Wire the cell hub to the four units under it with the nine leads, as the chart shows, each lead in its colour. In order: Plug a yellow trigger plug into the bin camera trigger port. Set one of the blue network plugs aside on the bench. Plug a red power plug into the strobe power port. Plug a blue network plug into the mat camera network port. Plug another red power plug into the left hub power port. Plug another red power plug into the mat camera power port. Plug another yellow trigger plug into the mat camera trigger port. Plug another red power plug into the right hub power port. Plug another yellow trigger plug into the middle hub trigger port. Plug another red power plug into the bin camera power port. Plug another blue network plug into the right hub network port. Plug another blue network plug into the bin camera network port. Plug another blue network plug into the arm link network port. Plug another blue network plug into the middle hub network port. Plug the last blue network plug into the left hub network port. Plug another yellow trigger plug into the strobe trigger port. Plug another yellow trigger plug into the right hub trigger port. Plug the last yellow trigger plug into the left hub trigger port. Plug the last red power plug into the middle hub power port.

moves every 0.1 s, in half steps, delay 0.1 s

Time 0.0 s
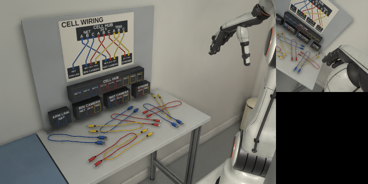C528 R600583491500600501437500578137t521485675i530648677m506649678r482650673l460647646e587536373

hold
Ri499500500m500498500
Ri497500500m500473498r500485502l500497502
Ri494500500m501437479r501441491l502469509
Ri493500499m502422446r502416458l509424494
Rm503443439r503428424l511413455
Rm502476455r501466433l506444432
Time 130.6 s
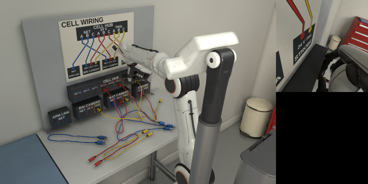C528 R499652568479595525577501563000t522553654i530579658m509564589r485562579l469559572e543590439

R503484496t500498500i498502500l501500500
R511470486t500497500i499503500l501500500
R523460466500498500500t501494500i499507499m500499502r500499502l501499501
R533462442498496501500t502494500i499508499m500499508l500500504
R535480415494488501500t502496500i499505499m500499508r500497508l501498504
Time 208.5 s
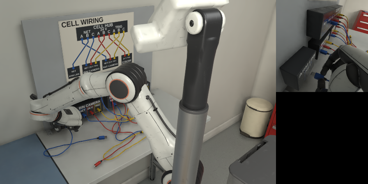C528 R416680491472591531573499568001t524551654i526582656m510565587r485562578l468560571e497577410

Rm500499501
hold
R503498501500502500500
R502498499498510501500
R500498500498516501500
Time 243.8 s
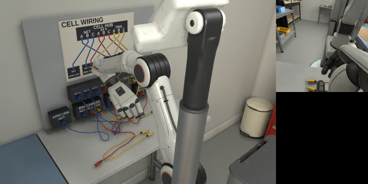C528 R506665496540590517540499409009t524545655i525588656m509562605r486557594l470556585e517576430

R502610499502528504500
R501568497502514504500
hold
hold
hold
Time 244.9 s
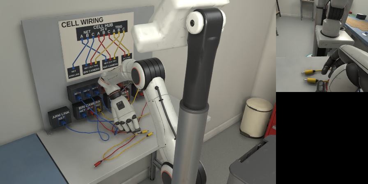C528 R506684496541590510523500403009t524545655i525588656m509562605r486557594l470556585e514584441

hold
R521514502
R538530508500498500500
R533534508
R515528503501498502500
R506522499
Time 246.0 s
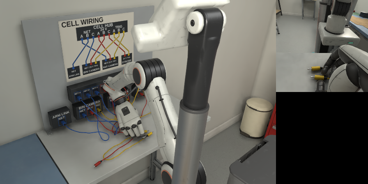C528 R512693498541591511524501403008t525545654i525588656m509562605r486557594l470556585e515585443

Rt499500501
Rt499502501i500498501
R502504499t499504501i500496501
hold
Rt499503500i500496500
Rt499503500i501495500
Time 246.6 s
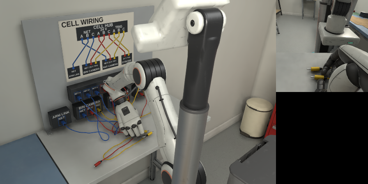C528 R511693498541591511524501403003t525549654i525584656m509562605r486557594l470556585e515585443

hold
Rt499503501i500499501
Rt499502499i500498499r500500499l500500499
Rt500505498i501494498m500500496r500500496l500500496
Rt500508496i501491496l501500496
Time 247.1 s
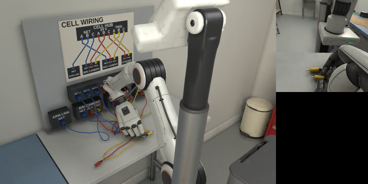C528 R511693498541591511524501403000t525551654i526581656m509562605r486557594l470556584e515585443

R502502499m500500495r500500496l501501496
R502494499t500508497m500500495r500500496l501501496
R502486499r500500496
R502474499t500507498m500500496r500501496l501501497
R501466497t500504499i501496499m500500496r500501496l500501497
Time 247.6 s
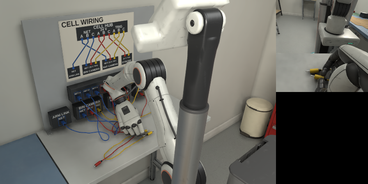C528 R512691498541591511524500403000t525552654i526579656m509562597r486557587l470557578e515585443

R501458497t499503499i500497499m500500496r500501496l500501497
R502454499m500500496r500501496l500501497
R502470499499500498500t500504498i501496498m500501496l500501497
Rt500505498i501495498r500502498
Rt501506497i501494497m500501498r499502498
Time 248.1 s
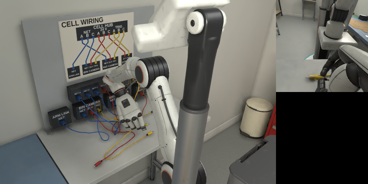C528 R512682498541591510524500403000t525551654i526579657m510563591r486559581l469559573e517582440

Rt500503498i500497498
R502498499r499502499
hold
R523496513500496500500t501506497i501494497m500500501r500500501l501500501
R561490540500486500500t501510496i502491495
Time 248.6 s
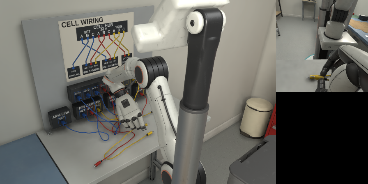C528 R512682498541591510525500403000t525551654i526579656m510564590r485561580l469559573e517582440

R589486560500478500500t501512495i502489494r500500499
R598484564500474500500i502490495m500500499l500500499
R597484562501472497500t501513494i502488494
R597484562503468496500t502515492i503486492r500501499
R596484565503466496500t502517491i503484491
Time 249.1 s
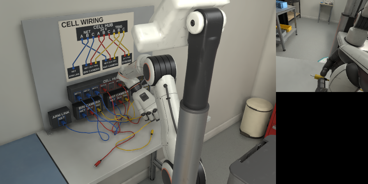C528 R539678516537591520549500413000t525552654i526579656m510563590r486561580l469559572e525580441

R596484563504464495500t503520490i504482490
R599484566506462495500t502522488i504480488
R596484563506464495500
R595476566506462495500t503522488i505479488
R591468563508462494500
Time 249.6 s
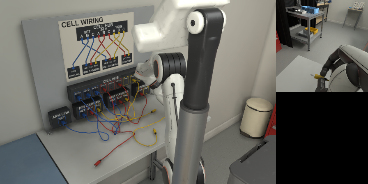C528 R564674535530589535575500434000t525553654i526579656m510563589r486561580l469559572e534577439

R580452560508462494500
R567430556509462495500
R560416555511466495500
R557412554511474495500
R558412556511482495500
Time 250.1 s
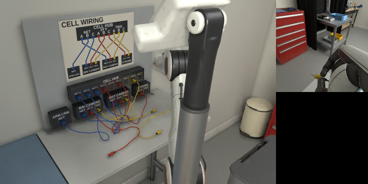C528 R583656552521585549592500461000t525553654i526578656m510563589r486561580l469559572e541572432

R557414554512492494500
R555414555515492494500
R553410556513482495500
R554408553512472496500
R554408553511464499500
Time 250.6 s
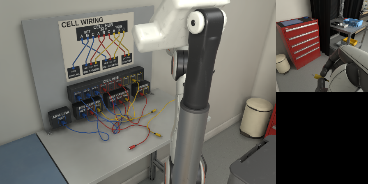C528 R597633568515579559597500475000t525553654i526578656m510563589r486561580l469559572e546572432

R544426542511468499500
R521460519
R501488502504496498500
hold
Rt502519490i504482490m500501499r500501499l500501499
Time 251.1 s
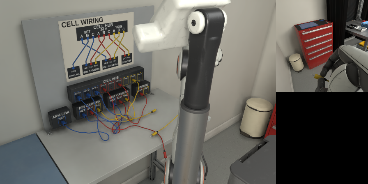C528 R603623574507577563599500489000t525553654i526578656m510563589r486561580l469559572e549572431

Rt501515492i503487492m500501497r499501497l500501498
R499498498t501511494i502491495
Rt501511495m500500499r500500499l501500500
Rm500500501r500500501
R498498496
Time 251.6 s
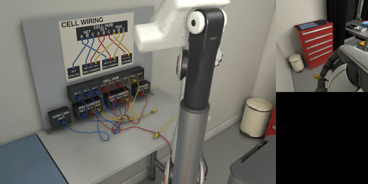C528 R603623574507577564599500489000t525552655i526578656m510564587r486562578l468560571e549572431

hold
hold
hold
hold
hold
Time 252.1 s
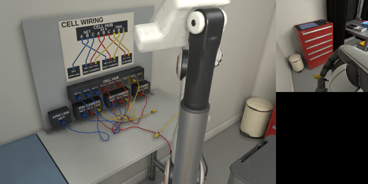C528 R603623574507577564599500489000t525552655i526578656m510564588r486562579l469560571e549572431

hold
hold
hold
R493450513515500499500
R484406526529500496500
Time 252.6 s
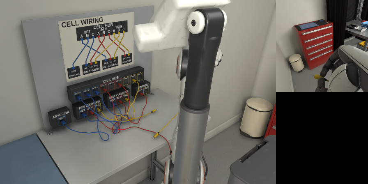C528 R602620575507574567599500489000t525552655i526578656m510564588r486562579l469560571e549571430

R471410526523500497500t501512494i502489495m500500501l501500501
R462460522t501514492i502487493
R456526511487496502500t502517491i503485491
R453582497474490502500t502519490i503483490
R452608491478476500500t502521488i503481488
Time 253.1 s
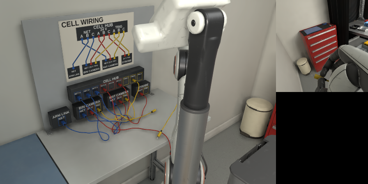C528 R593613580506572569600500491000t526553655i528578657m510564589r486562579l469560572e547572432

R449612488487464500500t502520489
R451608483489468501500t501517491i499485491m500500499
R449606479487478500500t502519490i500483490
R434586480485484501500t503521488i502481488
R418554484485488501500t503523487i504479487m500500501
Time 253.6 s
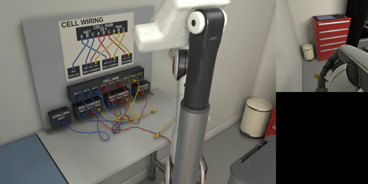C528 R576646576490582556599500517000t525553655i528578656m510564588r486562579l469560572e545571430

R402506492486486503500
R393474497488482506500
R396490495488478506500
R403534491486476507500
R415572492486476507500
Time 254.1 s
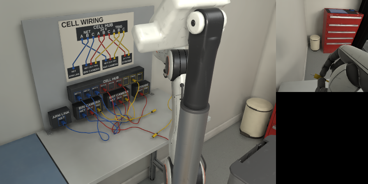C528 R551648574480587545595506531000t525553655i528578656m510564589r486562579l469560572e541571430

R427592490488478506500
R432598490489480505500
R435594495492480506500
R444578509494486505500
R455558521496492502500
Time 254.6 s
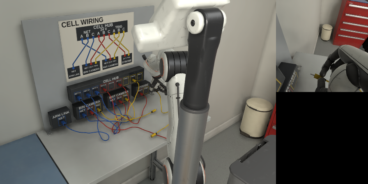C528 R529675573469590530587514547000t525553655i528578656m510564589r486562579l469560572e536577439

R465536525498496501500
R480520522t504523486
R490508512
Rt504522487i503481489
Rt503520489i502484491m500500499
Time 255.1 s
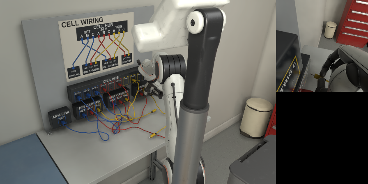C528 R523681578468591528586515549000t525553655i527578656m510564589r486562579l469560572e534581445

Rt503515491i502488493m500500498r500501498l500500499
Rt502511494i501492496
Rr500500499
R502496499i501492496m500500501l501500501
hold
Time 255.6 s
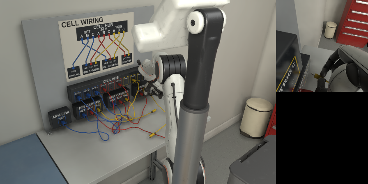C528 R523681578468590528586515549000t525553655i526578656m510564587r486562578l468560571e534581445

hold
R501498497
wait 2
R502496499500492500500
R502496499502484499500
R502496499502480499500t502512493i502490495r500500501
